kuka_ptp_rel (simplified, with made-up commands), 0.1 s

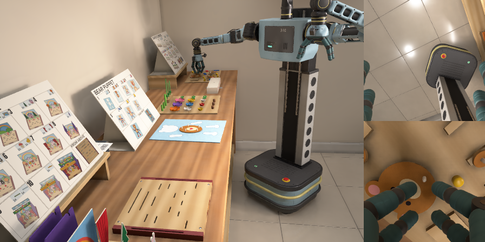R joints 111 125 -109 70 -100 85 35, 106 -732 837, 0 0 -100, -4 100 0, 14, tips 19 -15 131, 19 15 132, -19 16 131, -19 -15 131. L joints 117 86 -87 121 -72 114 -37, 342 354 1086, 0 0 -100, 24 -97 0, 112, tips 19 66 131, 19 -66 131, -19 -66 131, -19 66 131. Torso joints 659. Base. Camera 1607 1060 1343, -55 -75 -37, -79 61 -7

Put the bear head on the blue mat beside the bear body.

R: PTP_REL {A1 0.33, A2 -0.09, A3 -0.97, A4 -0.32, A5 0.10, A6 -0.73, A7 -0.05}
